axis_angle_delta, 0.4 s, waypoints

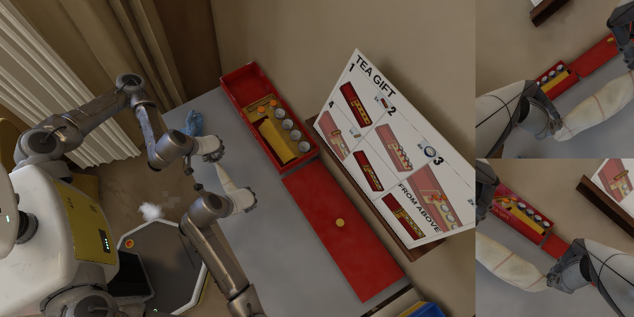R 533 -98 171, 0 0 -100, 100 0 0, 0, tips 17 43 135, 23 53 135, 6 54 135, -12 52 132. L 529 98 171, 0 0 -100, -100 0 0, 0, tips 17 -42 133, 19 -57 134, 7 -48 68, -11 -47 61. Base. Camera 448 -347 1169, 14 37 -92, 88 -48 -6

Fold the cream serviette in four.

right position: -0.1 0.8 -0.1; rotation: 0.78 0.51 0.37 0.1; thumb: 0.3 2.3 -1.0; index: -0.2 -1.4 -0.6; middle: -0.1 -0.5 -0.3; ring: 0.0 0.0 0.0
left position: -0.1 0.8 -0.1; rotation: 0.88 0.45 0.13 0.3; thumb: 0.1 -1.3 -0.5; index: 0.2 1.2 -0.5; middle: 0.0 0.0 0.0; ring: 0.0 0.0 0.0
base: 0.0 0.0 0.0
